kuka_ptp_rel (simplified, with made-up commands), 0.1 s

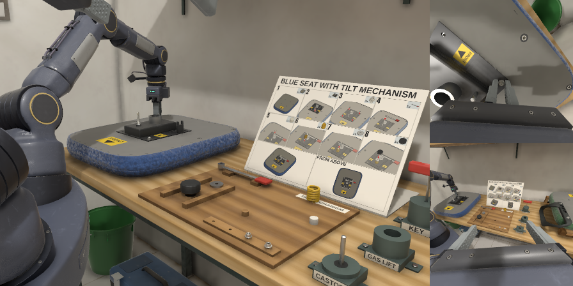R joints 28 -22 -22 100 44 95 79, 283 -345 416, 62 67 -41, 75 -66 5, 110. L joints 43 38 -14 56 -4 70 107, 394 661 90, 0 0 -100, 36 93 0, 14. Torso joints 428. Base. Camera 248 -724 391, 24 93 -28, 97 -25 0

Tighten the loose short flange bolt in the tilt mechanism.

L: PTP_REL {A1 -0.94, A2 0.19, A3 -1.86, A4 -0.03, A5 1.33, A6 0.00, A7 8.39}
L: GRIP(0.4)
